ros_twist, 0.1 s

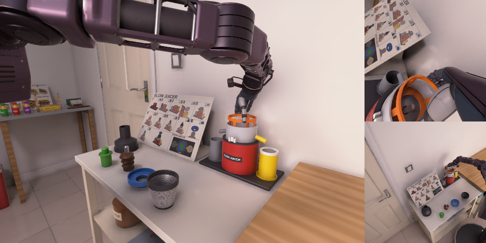R 530 -502 210, 1 3 -100, 98 18 2, 81, tips 13 -15 101, 18 94 101, 3 95 102, -10 93 101, -24 88 85. Base. Camera -184 -457 367, 94 24 -24, 24 -97 -2

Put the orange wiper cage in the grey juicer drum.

twist: {linear: {x: 0.003, y: -0.002, z: -0.027}, angular: {x: 0.00, y: 0.00, z: 0.00}}
gripper: {position: 0.081}
thumb: {thumb_x: 0.000, thumb_y: 0.000, thumb_z: 0.000}
index: {index_x: 0.000, index_y: 0.000, index_z: 0.000}
middle: {middle_x: 0.000, middle_y: 0.000, middle_z: 0.000}
ring: {ring_x: 0.000, ring_y: 0.000, ring_z: 0.000}
little: {little_x: 0.000, little_y: 0.000, little_z: 0.000}
cmd_vel: {linear: {x: 0.000, y: 0.000}, angular: {z: 0.00}}
